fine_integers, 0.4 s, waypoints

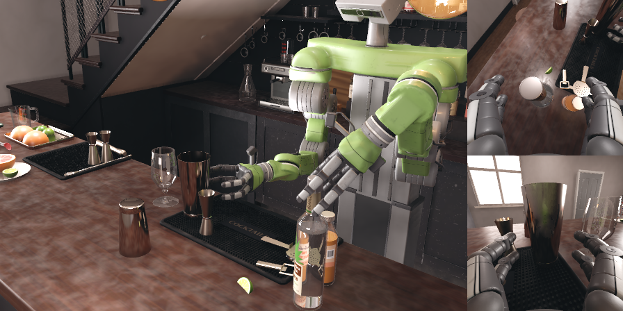R 516 -211 91, 96 -28 0, -28 -96 0, 92, tips 18 -54 146, 18 54 146, -18 55 147, -18 -55 147. L 672 218 251, 32 -54 -78, -91 -40 -10, 126, tips 18 74 147, 18 -74 147, -18 -74 147, -18 74 147. Camera 1421 676 639, -70 -63 -34, -67 74 0
51572,-21101,9109,20713,-2951,20691,9243,1845,-5421,14638,1842,5422,14635,-1842,5451,14664,-1842,-5480,14655,67233,21791,25143,22536,-15251,8692,12610,1843,7400,14657,1842,-7409,14653,-1842,-7409,14653,-1842,7408,14653

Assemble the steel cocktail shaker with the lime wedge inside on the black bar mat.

51145,-19546,9440,20320,-2290,21372,7775,1845,-4421,14639,1842,4522,14635,-1842,4651,14664,-1842,-4580,14655,67248,21798,25135,22538,-15256,8706,12610,1843,7400,14657,1842,-7409,14653,-1842,-7409,14653,-1842,7408,14653
